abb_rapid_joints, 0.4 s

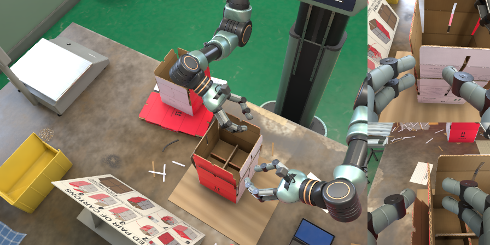R joints 15 -4 101 57 -102 19, 485 -18 275, 1 86 -52, 100 1 4, 29, tips 0 -24 145, 12 23 147, -12 23 147. L joints 42 6 58 64 -98 8, 622 89 277, -1 -85 -52, -100 0 2, 30, tips 0 24 145, 12 -23 147, -12 -23 146. Torso joints 893. Base. Camera 959 199 1151, -37 -36 -85, -55 83 -12
T_ROB_R: MoveAbsJ [14.6,-3.6,100.7,57.3,-102.4,19.0], vmax, fine, tool0;
T_ROB_R: g_MoveTo 29.5;
T_ROB_R: Set_thumb [0.0,-23.7,145.3];
T_ROB_R: Set_index [11.5,23.1,146.8];
T_ROB_R: Set_middle [-11.5,22.7,146.6];
T_ROB_L: MoveAbsJ [42.0,5.6,57.7,63.7,-98.2,7.9], vmax, fine, tool0;
T_ROB_L: g_MoveTo 29.8;
T_ROB_L: Set_thumb [0.0,23.9,145.5];
T_ROB_L: Set_index [11.5,-22.9,146.5];
T_ROB_L: Set_middle [-11.5,-23.1,146.2];
Set_torso [893.5];
Set_base [0.0,0.0,0.0];

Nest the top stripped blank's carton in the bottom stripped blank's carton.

T_ROB_R: g_MoveTo 30.2;
T_ROB_R: Set_thumb [0.0,-24.5,145.0];
T_ROB_R: Set_index [11.5,23.6,146.8];
T_ROB_R: Set_middle [-11.5,22.4,146.7];
T_ROB_L: MoveAbsJ [47.3,-1.3,58.5,57.8,-98.0,15.1], vmax, fine, tool0;
T_ROB_L: g_MoveTo 29.6;
T_ROB_L: Set_thumb [0.0,24.2,145.1];
T_ROB_L: Set_index [11.5,-22.6,146.2];
T_ROB_L: Set_middle [-11.5,-22.3,146.1];
Set_base [-0.1,0.0,0.0];
